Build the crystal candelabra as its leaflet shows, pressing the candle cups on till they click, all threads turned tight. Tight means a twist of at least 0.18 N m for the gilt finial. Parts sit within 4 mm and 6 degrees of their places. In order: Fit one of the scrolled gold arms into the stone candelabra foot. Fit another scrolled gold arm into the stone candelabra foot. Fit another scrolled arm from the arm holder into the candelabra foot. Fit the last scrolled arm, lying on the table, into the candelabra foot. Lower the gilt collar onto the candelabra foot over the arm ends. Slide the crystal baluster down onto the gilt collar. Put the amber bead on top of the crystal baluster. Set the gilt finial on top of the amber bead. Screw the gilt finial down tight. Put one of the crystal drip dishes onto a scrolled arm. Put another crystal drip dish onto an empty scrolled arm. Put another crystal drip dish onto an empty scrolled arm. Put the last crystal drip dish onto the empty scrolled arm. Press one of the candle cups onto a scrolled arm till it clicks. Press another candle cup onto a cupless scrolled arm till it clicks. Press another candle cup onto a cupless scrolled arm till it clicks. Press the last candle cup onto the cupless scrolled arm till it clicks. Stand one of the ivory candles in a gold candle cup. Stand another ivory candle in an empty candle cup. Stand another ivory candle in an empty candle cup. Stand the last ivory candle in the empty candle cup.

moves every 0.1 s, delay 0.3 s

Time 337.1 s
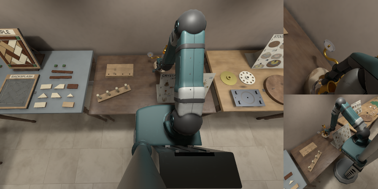C569 R538705392509599507487495599016t515528624i525555625m509563626e541568338 E500569

R500507499
hold
R501502500
hold
hold
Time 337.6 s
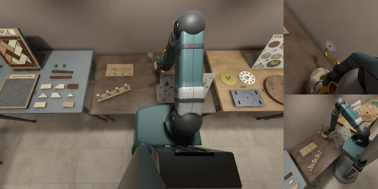C569 R538706392509599507487495599016t514527624i523555625m506563626e541569339 E500569

Rt505534486i497484492m500480490
Rt502513497i499494498m500493498
Rt500499500i501501500m499501500
Rt501498500i501504500m497503500
Rt501496499i500506500m499505499
Rt501487499i501519500m499516499
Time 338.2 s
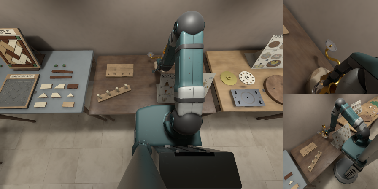C569 R538706392509599507487494599018t513526624i521555625m508563626e541570339 E500569

Rt502482499i501529499m499522499
Rt501483500i501530498m500514500
Rt501490500i501526497m501505500
Rt500501501i501519498
Rt500504501i502517499m501498500
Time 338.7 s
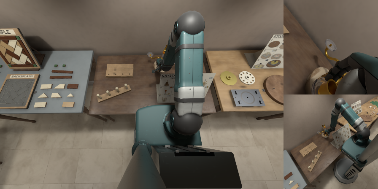C569 R538706392509599507487495599050t515513624i523574624m505581625e541570339 E500569

Ri501503501m500498500
R500498500t500502500i500489503
R500491499i500487503
R500484499t500501500i500490502
R496480496499499500500
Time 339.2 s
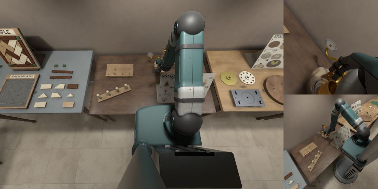C569 R538707392509599507487495599062t515511624i524594623m507582625e541570339 E500569

R491480491498496498500
R483484484496490495500
R476488479494483492500
R475491477491478489500
R476493477490475487500
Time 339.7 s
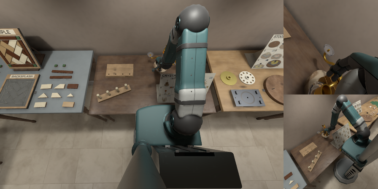C569 R536699390510599506485496599055t515512624i524582626m506582625e540563335 E500569

R478495477489474487500
R479497477489473487500
R480499477490473488500
R482501475490472488500
R484502474490472489500
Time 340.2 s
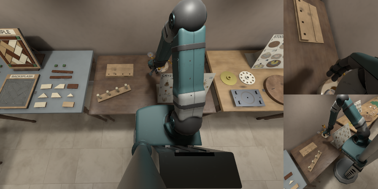C569 R525694378529596498448518584055t515512624i524582626m506582625e532555328 E500569

R486503473489472490500
R488506473489472490500
R491508472489472491500
R494510471489472492500
R497511471489472493500
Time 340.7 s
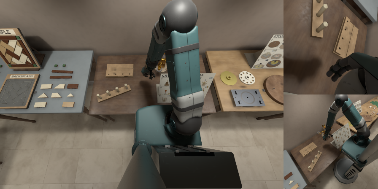C569 R517694365549587502421544543055t515512624i524582626m506582625e524553324 E500569

R500513471489472493500
R503515471488471494500
R506516472487472495500
R508517473486472496500
R510518474486472497500
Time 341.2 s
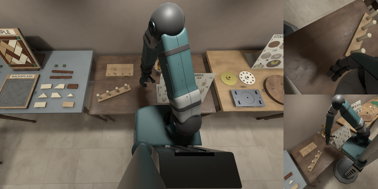C569 R515700348558580516422560483055t515512624i524582626m506582625e517556325 E500569

R512518474485472498500
R515519474483473499500
R517520475482474500500
R519520476481475502500
R519520476481476504500
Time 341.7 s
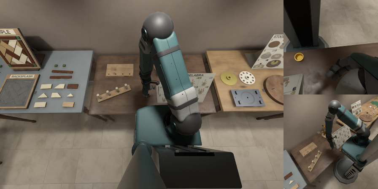C569 R520710334552582524448552432055t515512624i524582626m506582625e512564329 E500569

R521521475480477507500
R523522474479480508500
R524522473482486508500
R522521473486492507500
R515517479492497505500
